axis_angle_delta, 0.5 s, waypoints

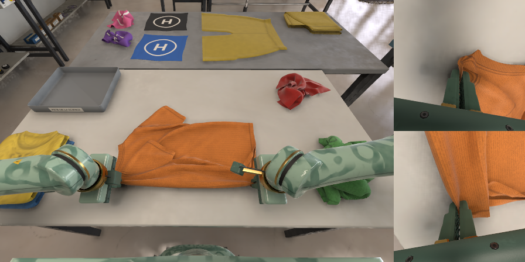R 327 -173 22, 23 0 -97, 97 0 23, 4. L 329 236 22, 22 0 -97, 97 1 22, 3. Base. Head 0 54. Camera 158 0 516, 59 0 -81, 0 -100 0

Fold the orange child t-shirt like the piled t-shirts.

right position: -0.1 -0.6 -0.2; rotation: 0.10 0.99 0.07 0.5; gripper: 0.2
left position: -0.1 0.4 -0.1; rotation: 0.69 0.72 -0.01 0.7; gripper: 0.0
